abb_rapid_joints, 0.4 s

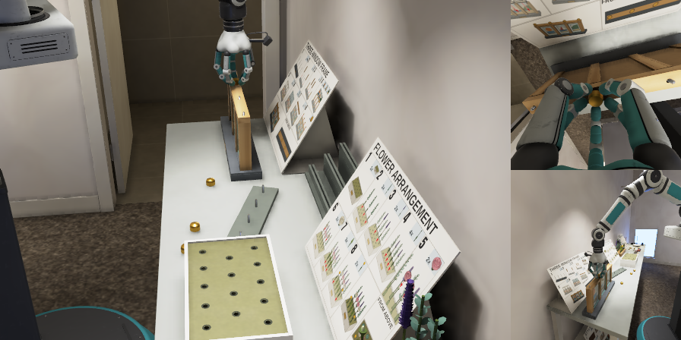R joints -14 59 81 0 40 -168, 657 151 201, 0 0 -100, -100 -4 0, 30, tips 0 -23 146, 21 -7 146, 13 18 146, -14 19 147, -21 -8 146. Torso joints 882. Base. Camera -77 -1439 784, 40 80 -45, 89 -45 -2
MoveAbsJ [-14.1,58.8,81.1,0.4,39.8,-168.4], vmax, fine, tool0;
g_MoveTo 29.5;
Set_thumb [0.0,-22.8,146.3];
Set_index [21.2,-7.2,146.0];
Set_middle [13.4,18.0,146.1];
Set_ring [-13.5,18.6,146.6];
Set_little [-21.2,-7.6,146.2];
Set_torso [882.2];
Set_base [0.0,0.0,0.0];

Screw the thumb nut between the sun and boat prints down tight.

MoveAbsJ [-14.1,58.8,81.1,0.3,39.8,-165.3], vmax, fine, tool0;
g_MoveTo 21.2;
Set_thumb [0.0,-19.3,146.3];
Set_index [18.8,-6.3,146.0];
Set_middle [11.4,15.6,146.1];
Set_ring [-11.0,15.1,146.5];
Set_little [-17.7,-5.5,146.2];
